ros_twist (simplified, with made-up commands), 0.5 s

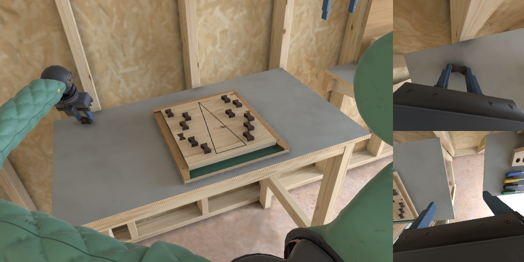R 743 -542 279, 0 0 -100, 0 -100 0, 110. L 974 346 28, 34 -20 -92, -53 -85 -1, 33. Camera -42 360 641, 73 -32 -61, -44 -90 -6

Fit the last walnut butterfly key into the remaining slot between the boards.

right_twist: {linear: {x: 0.000, y: 0.000, z: 0.000}, angular: {x: 0.00, y: 0.00, z: 0.00}}
right_gripper: {position: 0.110}
left_twist: {linear: {x: -0.043, y: -0.039, z: 0.101}, angular: {x: 0.01, y: 0.02, z: -0.17}}
left_gripper: {position: 0.000}
